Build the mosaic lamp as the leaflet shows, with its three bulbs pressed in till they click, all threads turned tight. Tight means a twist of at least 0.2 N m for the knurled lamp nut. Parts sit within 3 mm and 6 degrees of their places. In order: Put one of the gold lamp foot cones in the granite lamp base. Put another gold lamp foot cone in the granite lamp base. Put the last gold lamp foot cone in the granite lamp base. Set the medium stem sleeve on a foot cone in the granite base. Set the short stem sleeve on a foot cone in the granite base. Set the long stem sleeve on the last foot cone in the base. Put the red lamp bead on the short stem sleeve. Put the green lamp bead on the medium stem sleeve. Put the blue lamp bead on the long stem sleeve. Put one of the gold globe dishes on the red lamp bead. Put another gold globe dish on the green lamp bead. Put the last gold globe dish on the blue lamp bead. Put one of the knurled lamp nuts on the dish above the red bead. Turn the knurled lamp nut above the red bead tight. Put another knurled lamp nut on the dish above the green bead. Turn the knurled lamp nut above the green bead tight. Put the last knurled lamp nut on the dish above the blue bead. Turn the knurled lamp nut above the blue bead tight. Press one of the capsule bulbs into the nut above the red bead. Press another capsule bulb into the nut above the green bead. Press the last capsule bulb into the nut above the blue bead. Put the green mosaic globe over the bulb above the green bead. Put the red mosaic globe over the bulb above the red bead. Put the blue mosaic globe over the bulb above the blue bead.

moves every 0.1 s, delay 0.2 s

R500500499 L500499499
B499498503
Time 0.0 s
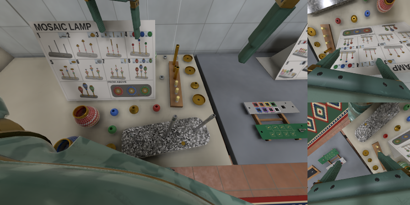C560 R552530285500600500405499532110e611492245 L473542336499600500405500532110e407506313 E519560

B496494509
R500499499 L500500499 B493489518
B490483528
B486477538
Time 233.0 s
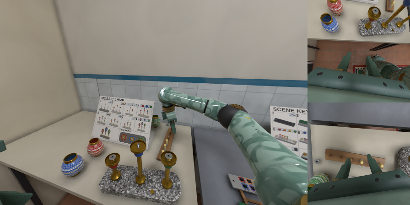C520 R531592385527596504517499401049e569549335 L428578287523587544589500454045e379563209 E464520

R508514551508463489500
R505513551510464490500
R501512553513464491500
R497511555515463491500
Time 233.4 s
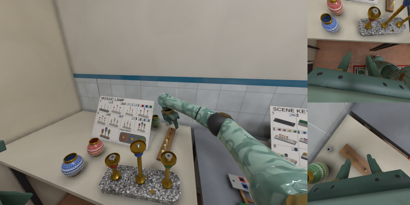C520 R535599406533591527566499425049e564557336 L428578287523587544589500454045e379563209 E464520

R492510554516465493500
R488509550516468495500
R487507541514475497500
R488504531511482498500
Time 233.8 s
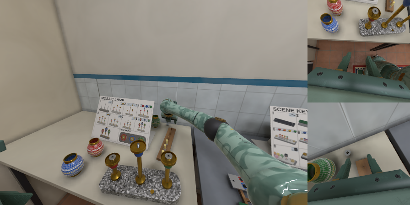C520 R533604428521579557594500466049e561561336 L428578287523587544589500454045e379563209 E464520

R492501517507489499500
hold
R499498501
hold
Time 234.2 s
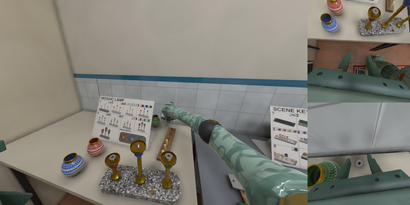C520 R530606439510571569599499487049e557563336 L428578287523587544589500454045e379563209 E464520

hold
hold
hold
R499507500
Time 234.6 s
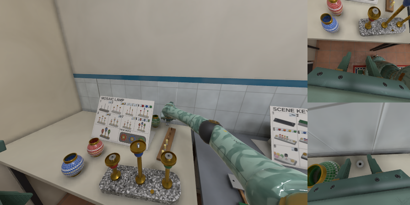C520 R530606439509571570599500488049e557563336 L428578287523587544589500454045e379563209 E464520

R499515501
R499518501
R500518500
R500516499
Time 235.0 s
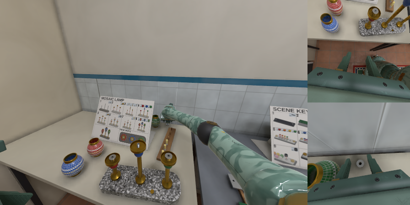C520 R529611440509571570599500487049e555565336 L428578287523587544589500454045e379563209 E464520

R500513499
R500508499
hold
hold
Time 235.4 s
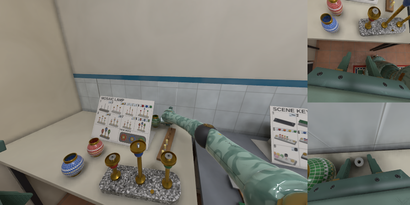C520 R529617440509571570599500487049e553567335 L428578287523587544589500454045e379563209 E464520

hold
R500499500500500501460
R500499500500500501460
R500499500500500500460
R500499499500500500490
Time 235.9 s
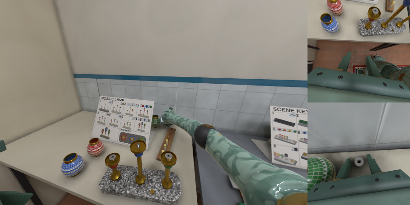C520 R529617440509571570599501487026e553567335 L428578287523587544589500454045e379563209 E464520

R500494498500499500490
R500485496500498500490
R497478491500495500500e526490501
R493476482500493500500
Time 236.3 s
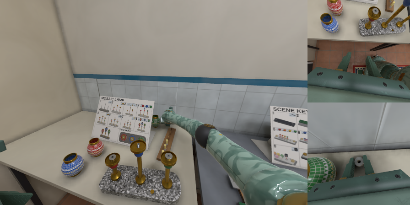C520 R529615439508571570599500489025e556566335 L428578287523587544589500454045e379563209 E464520

R491478473500492500500
R489477467500491500500
R487477462499490500500
R486477458499489501500
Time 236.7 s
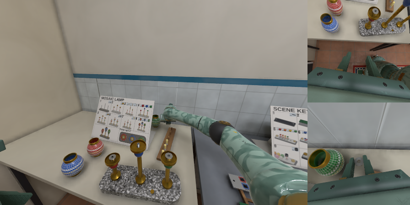C520 R525605429500570571600500500025e571562334 L428577287523587544589500454045e379563209 E464520

R485476455499489501500
R485476453499489500500
R484476453499488500500
R484477452499487500500
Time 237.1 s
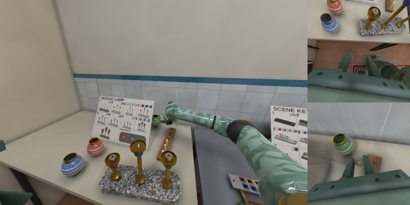C520 R519595410489570570599500516025e584558329 L428578287523587544589500454045e379563209 E464520

R485477451499486500500
R485477451499485500500
R484476451499483500500
R484476451499481500500
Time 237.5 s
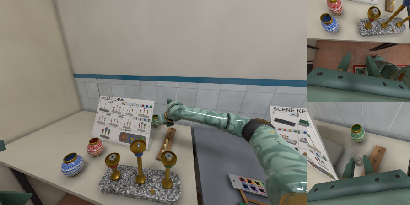C520 R513585390475570567594500535025e593554325 L428578287523587544589500454045e379563209 E464520

R484476451499478500500
R484476450499476500500
R484475449500473500500
R485476448499470500500
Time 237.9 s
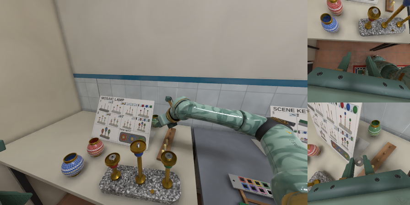C520 R506575369456571556578499562025e599551321 L428578287523587544589500454045e379563209 E464520

R485476447499466500500
R485477446499464501500
R485479446499463501500
R485482447499464500500e497495504
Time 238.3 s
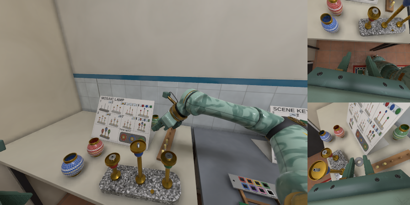C520 R500565347436571530542499591025e603548318 L428578287523587544589500454045e379563209 E464520

R487486453499468500500
R489490462499475501500
R493494475499484501500
R497496488
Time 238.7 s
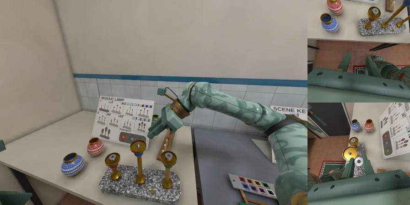C520 R495559328429571499498499600025e601547320 L428577287523587544589500454045e379563209 E464520

R499498497500498500500
R500499499500499500500
hold
hold
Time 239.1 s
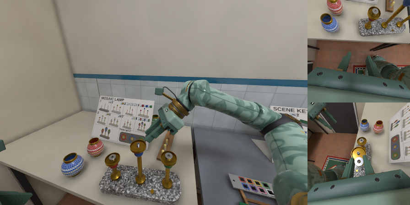C520 R494559325430571494492500600025e600547321 L428577287523587544589500454045e379563209 E464520

R489500498
R479501497
R477502497
R481503497
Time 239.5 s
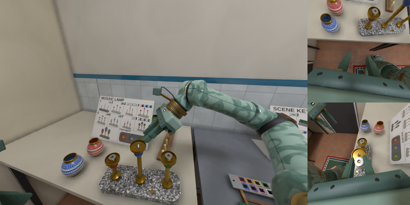C520 R489559324430571494492500600025e595547324 L428577287523587544589500454045e379563209 E464520

R490506498
R497509499
R500511499
R500510499
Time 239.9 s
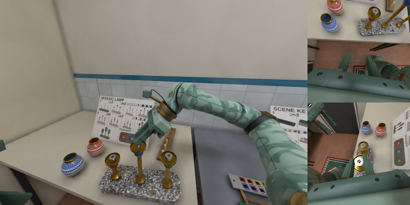C520 R484562324430571494492500600025e591548327 L428577287523587544589500454045e379563209 E464520

R500506499
hold
hold
R500502499500500500522
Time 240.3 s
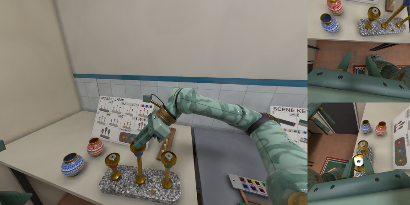C520 R484564324429570495492500600025e592549326 L428577287523587544589500454045e379563209 E464520

hold
hold
hold
R501495499500499499500
R501487499500499497500
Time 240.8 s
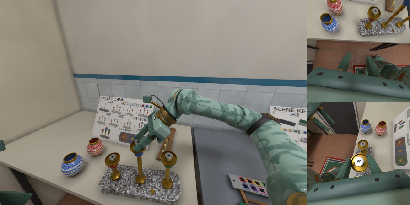C520 R484565324429570495492500600047e592549326 L428577287523587544589500454045e379563209 E464520

R500485499501497491500
R499491499502495484500
R499497499503493480500
R501499499504493478500
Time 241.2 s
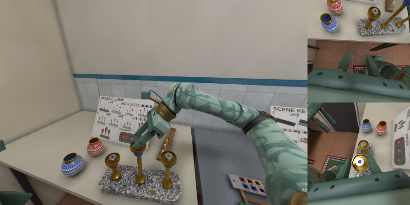C520 R484561323436577493489500599047e584546330 L428577287523587544589500454045e378563209 E464520

R503499499505494476500e463472509
R503499499505494476500
R503499500505495477500
R503498501506496479500
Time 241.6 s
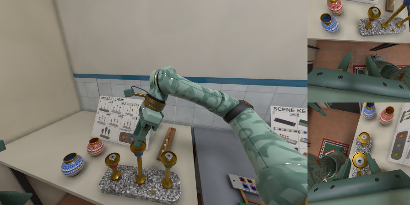C520 R485560323465593493479500598047e569535334 L428577287523587544589500454045e379563209 E464520

R503497502506496481500
R502497501504497485500
R502497501503498491500
hold
